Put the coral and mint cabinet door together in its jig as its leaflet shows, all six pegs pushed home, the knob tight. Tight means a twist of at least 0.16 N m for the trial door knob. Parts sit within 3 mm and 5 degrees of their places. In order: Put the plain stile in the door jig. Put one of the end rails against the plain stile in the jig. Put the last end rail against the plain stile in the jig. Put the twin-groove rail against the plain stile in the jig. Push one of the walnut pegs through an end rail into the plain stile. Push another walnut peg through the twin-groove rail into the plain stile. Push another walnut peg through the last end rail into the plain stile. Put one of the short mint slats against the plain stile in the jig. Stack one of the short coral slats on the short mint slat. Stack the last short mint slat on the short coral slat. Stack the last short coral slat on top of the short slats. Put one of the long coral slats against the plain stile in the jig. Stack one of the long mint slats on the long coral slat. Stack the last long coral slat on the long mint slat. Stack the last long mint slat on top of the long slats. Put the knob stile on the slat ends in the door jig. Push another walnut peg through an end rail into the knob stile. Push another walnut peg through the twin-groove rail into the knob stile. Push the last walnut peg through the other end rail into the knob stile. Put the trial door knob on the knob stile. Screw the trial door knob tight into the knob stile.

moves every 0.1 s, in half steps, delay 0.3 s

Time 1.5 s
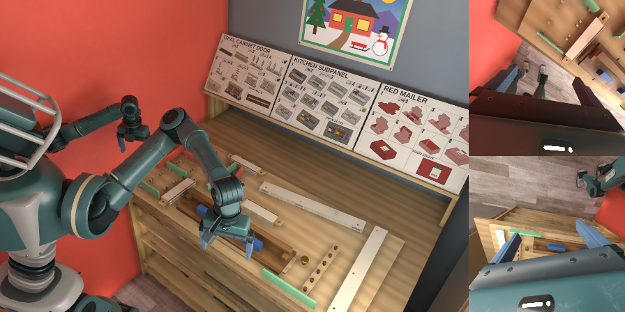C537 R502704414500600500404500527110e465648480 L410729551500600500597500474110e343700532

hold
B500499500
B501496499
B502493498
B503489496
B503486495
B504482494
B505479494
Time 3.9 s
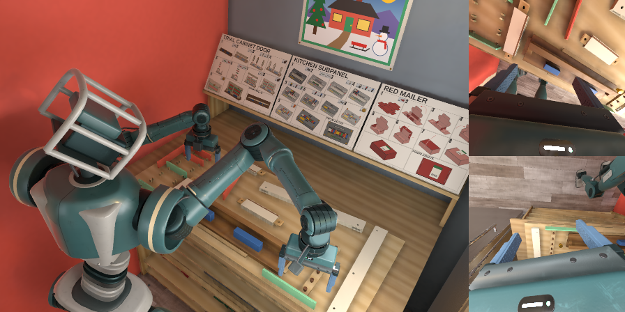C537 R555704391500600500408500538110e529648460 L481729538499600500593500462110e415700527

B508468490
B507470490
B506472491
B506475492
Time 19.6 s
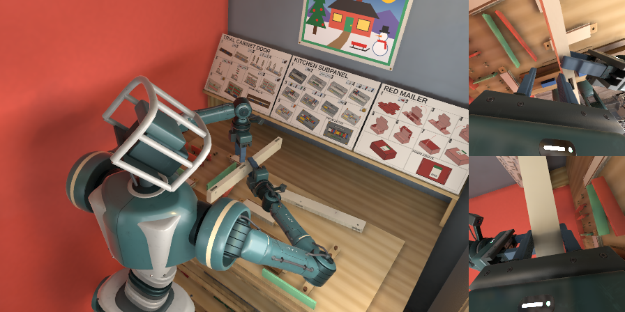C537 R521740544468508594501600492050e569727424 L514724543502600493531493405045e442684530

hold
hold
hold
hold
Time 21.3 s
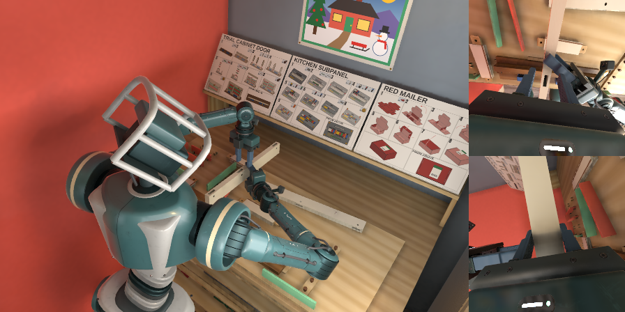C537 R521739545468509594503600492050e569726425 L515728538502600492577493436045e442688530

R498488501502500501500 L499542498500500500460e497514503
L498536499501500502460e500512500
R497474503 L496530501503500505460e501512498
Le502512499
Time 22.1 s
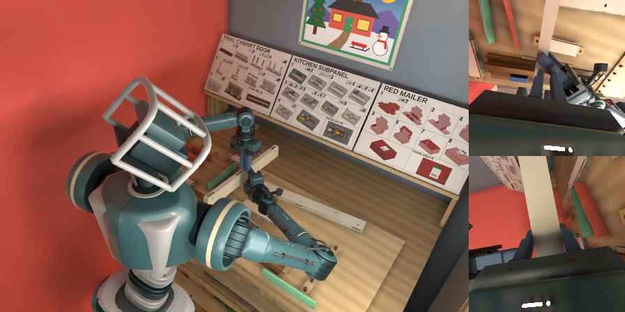C537 R520743545469511594505599490050e569727425 L517732536504599490578491438005e442690530

hold
hold
L488512511
L488494513503498505540
L488482511503498505540
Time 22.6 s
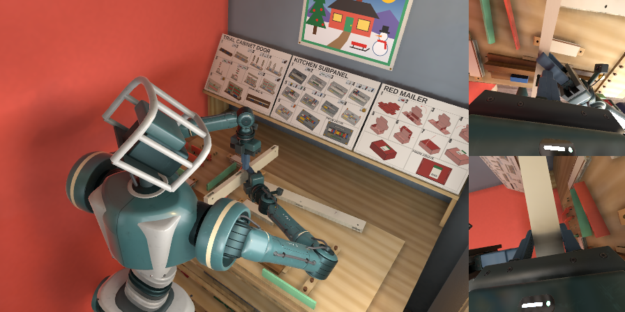C537 R520743545469511594505599490050e569727425 L517732536504599491578491438000e442690530

L490476512503500505540
L496468505501502502540
L499466502
L498478501
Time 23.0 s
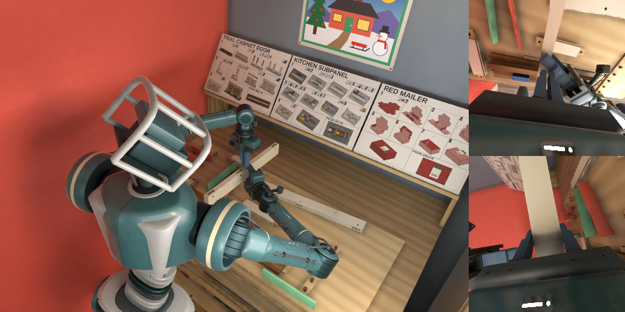C537 R521739545468509594503600492050e569726425 L515728538502600492579493439019e442688530

hold
hold
hold
L515504519
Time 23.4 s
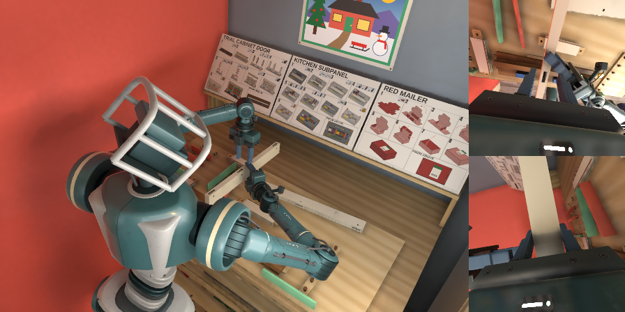C537 R521739545468509594503600492050e569727425 L515723539502600492578493438050e443685529

L531508536
L535512542
L532516539
L520522525
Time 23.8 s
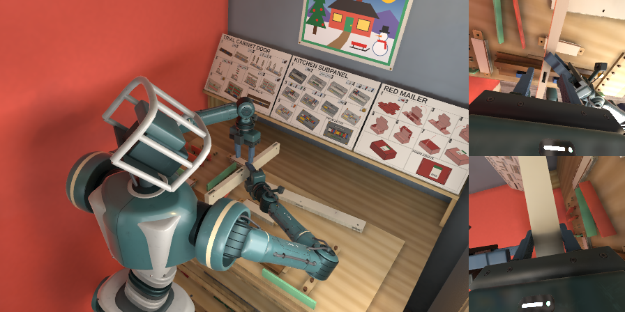C537 R521739545468509594503600492050e569727425 L517724541502600492578493438050e447684526

L510526509
L503530503
L502530501
L501532498
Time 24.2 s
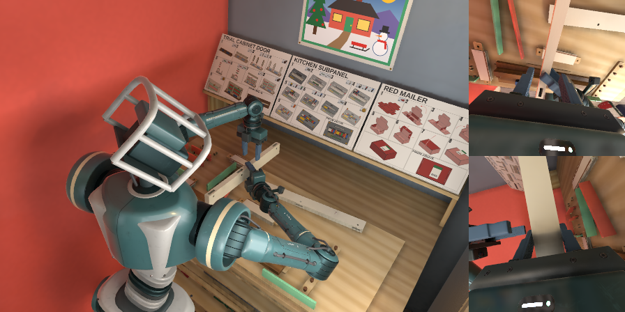C537 R521739545468509594503600492050e569727425 L523728548502600491578493438050e455683519

L501530496
L501518498
hold
hold
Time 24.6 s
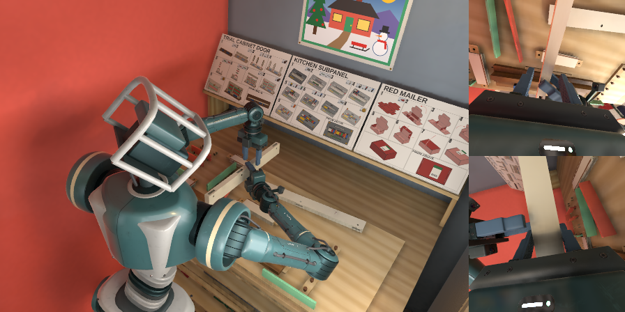C537 R521739545468509594503600492050e569727425 L523734547502600492578493438050e455687520

L500500500500500500460
L500500500500500500460
L500500500500500500460
L500500500500500500460
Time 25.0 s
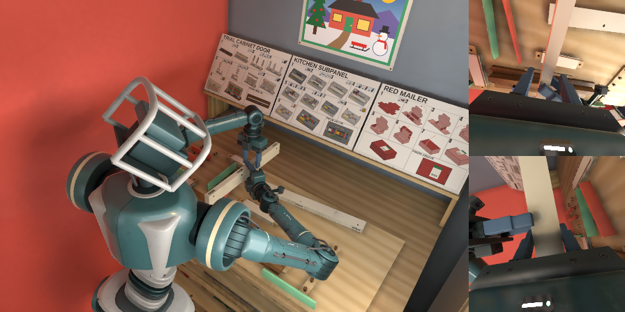C537 R521739545468509594503600492050e569727425 L523736547502600492578493438050e455688520

hold
hold
hold
hold
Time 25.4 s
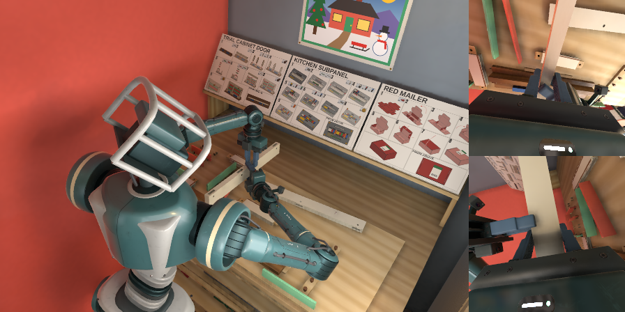C537 R521739545468509594503600492050e569727425 L523736547502600492578493438020e455688520

hold
hold
R500500500500500500520
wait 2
L498498499
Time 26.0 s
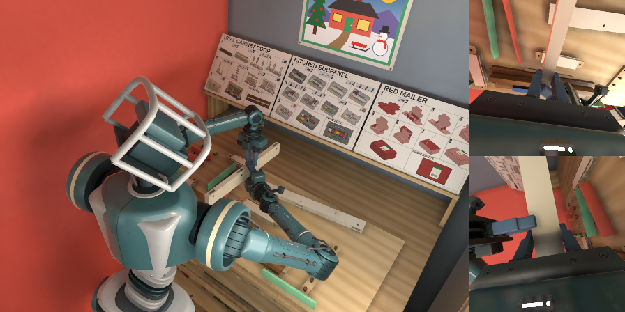C537 R521739545468509594503600492051e569727425 L523736547502600492578493438019e455688520

hold
hold
R505498485
R515496458
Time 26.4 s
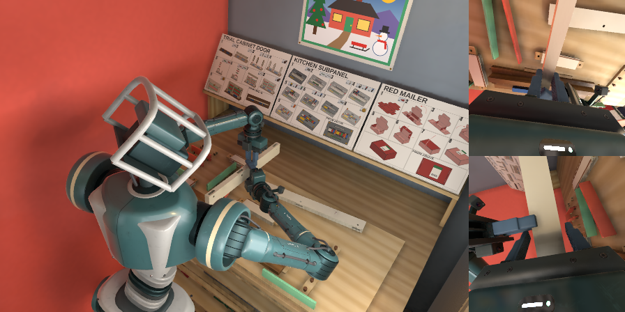C537 R521739545468509594503600492070e569727425 L523736547502600492578493438019e454688520

R521494437
R522492434
R517494451
R509498478
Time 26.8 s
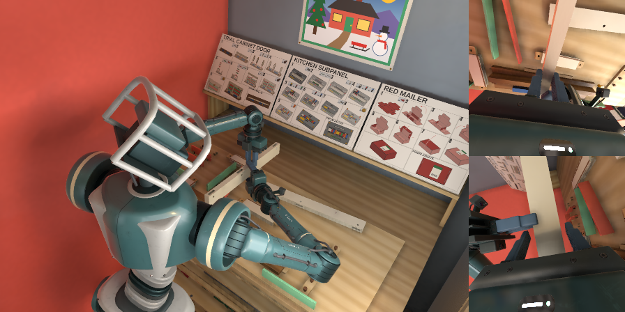C537 R523739537469509595503600491070e571725417 L523736547502600492578493438019e454688520

hold
L500498500
hold
hold
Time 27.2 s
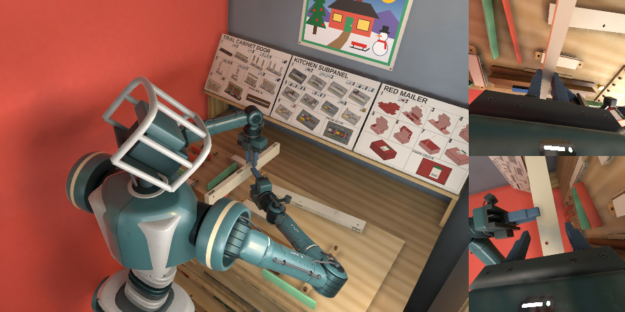C537 R526738530468509594503600491070e571725409 L523736547502600492578493438019e454688520

R497466491495506496500
R495434482491512495500
R505416476487514494500
R511414476485514493500 L499500498500502500500
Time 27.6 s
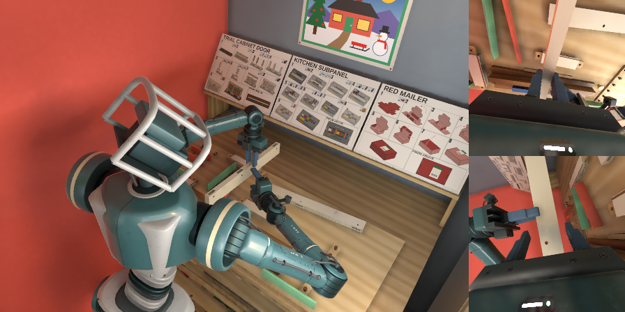C537 R526738530469509595503600491070e573721410 L523736547502600492578493438019e455688520

R518410476485516493500 L498504487500512500500
R518410476485516493500 L494510473501524498500e477508522
R518410476485516493500 L492514464502532499500
R520410477485516493500 L491516462502534499500
